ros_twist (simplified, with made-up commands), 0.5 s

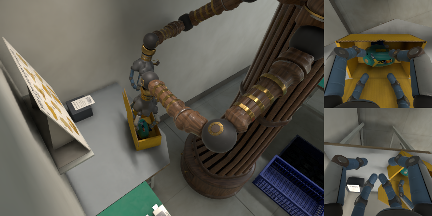R 656 -119 950, 27 20 -94, 13 96 24, 48, tips 0 -52 179, 52 0 179, 0 15 179, -15 0 179. L 647 94 899, 12 2 -99, -82 56 -9, 90, tips 0 53 179, 56 -1 178, -1 -56 179, -55 0 179. Base. Camera 699 798 1808, -14 -65 -75, -99 14 6

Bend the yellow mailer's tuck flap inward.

right_twist: {linear: {x: 0.000, y: 0.000, z: 0.000}, angular: {x: 0.00, y: 0.00, z: 0.00}}
right_gripper: {position: 0.048}
right_thumb: {thumb_x: 0.000, thumb_y: 0.000, thumb_z: 0.000}
right_index: {index_x: 0.000, index_y: 0.000, index_z: 0.000}
right_middle: {middle_x: 0.000, middle_y: 0.000, middle_z: 0.000}
right_ring: {ring_x: 0.000, ring_y: 0.000, ring_z: 0.000}
left_twist: {linear: {x: -0.013, y: 0.005, z: 0.082}, angular: {x: 0.00, y: 0.00, z: 0.00}}
left_gripper: {position: 0.090}
left_thumb: {thumb_x: 0.000, thumb_y: 0.000, thumb_z: 0.000}
left_index: {index_x: -0.001, index_y: 0.002, index_z: 0.000}
left_middle: {middle_x: 0.000, middle_y: 0.000, middle_z: 0.000}
left_ring: {ring_x: 0.000, ring_y: 0.000, ring_z: 0.000}
cmd_vel: {linear: {x: 0.000, y: 0.000}, angular: {z: 0.000}}
